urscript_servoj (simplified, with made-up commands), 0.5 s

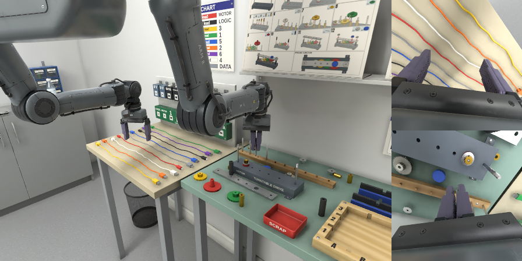R joints 9 3 22 82 -12 -91 -6, 462 -394 870, 1 0 -100, 6 100 0, 9. L joints 11 -4 -17 80 2 -92 16, 480 108 876, 0 0 -100, 0 100 0, 94. Torso joints 588. Base. Camera -409 -407 1261, 90 25 -35, 25 -97 -5
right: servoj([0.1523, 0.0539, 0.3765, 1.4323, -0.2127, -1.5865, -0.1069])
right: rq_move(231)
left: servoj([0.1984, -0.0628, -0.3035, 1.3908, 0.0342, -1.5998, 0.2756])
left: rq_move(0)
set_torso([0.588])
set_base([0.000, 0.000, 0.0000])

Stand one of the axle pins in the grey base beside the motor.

right: servoj([-0.0112, -0.0289, 0.4633, 1.6416, -0.3334, -1.6207, -0.2623])
right: rq_move(255)
left: servoj([0.2002, -0.0628, -0.3046, 1.3894, 0.0345, -1.5985, 0.2763])
set_base([0.000, 0.000, -0.0001])
